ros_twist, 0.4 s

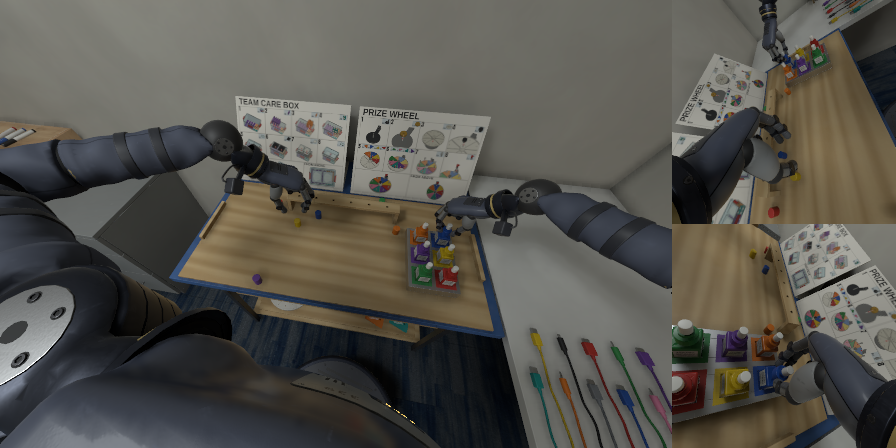R 593 -121 101, 0 0 -100, 34 94 0, 17, tips 14 31 124, 24 62 125, 7 64 124, -10 40 61, -21 40 55. L 431 279 191, 0 0 -100, -57 82 0, 34, tips 14 -22 125, 24 -72 126, 6 -72 125, -10 -40 66, -22 -39 60. Base. Head 23 53. Camera 118 28 624, 56 24 -79, 39 -92 0

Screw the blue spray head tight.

right_twist: {linear: {x: 0.000, y: -0.003, z: -0.002}, angular: {x: -0.01, y: 0.01, z: -1.03}}
right_gripper: {position: 0.002}
right_thumb: {thumb_x: -0.001, thumb_y: -0.003, thumb_z: 0.000}
right_index: {index_x: 0.000, index_y: 0.000, index_z: 0.000}
right_middle: {middle_x: 0.000, middle_y: 0.000, middle_z: 0.000}
right_ring: {ring_x: 0.000, ring_y: 0.003, ring_z: -0.006}
right_little: {little_x: -0.002, little_y: 0.001, little_z: -0.006}
left_twist: {linear: {x: 0.000, y: 0.000, z: 0.000}, angular: {x: 0.00, y: 0.00, z: 0.00}}
left_gripper: {position: 0.035}
left_thumb: {thumb_x: 0.000, thumb_y: 0.000, thumb_z: 0.000}
left_index: {index_x: 0.000, index_y: 0.000, index_z: 0.000}
left_middle: {middle_x: 0.000, middle_y: 0.000, middle_z: 0.000}
left_ring: {ring_x: 0.000, ring_y: 0.000, ring_z: 0.000}
left_little: {little_x: 0.000, little_y: 0.000, little_z: 0.000}
cmd_vel: {linear: {x: 0.000, y: 0.000}, angular: {z: 0.000}}
head: {pan: 0.00, tilt: 0.00}
